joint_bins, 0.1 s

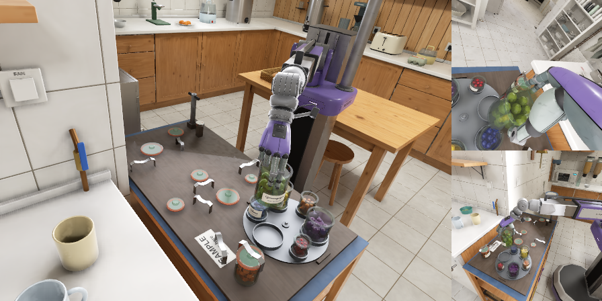R joints -18 94 199 7 -58 -12, 784 279 233, -1 -1 -100, 88 48 -1, 81, tips 15 -1 123, 24 100 120, 6 91 123, -8 29 65, -17 31 57. Torso joints 702. Base. Camera 1367 521 674, -69 -49 -54, -63 77 11

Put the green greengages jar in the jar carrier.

126 123 133 125 134 134 180 128 128 128 128 128 128 128 128 128 128 128 128 128 128 128 128 128 128 128
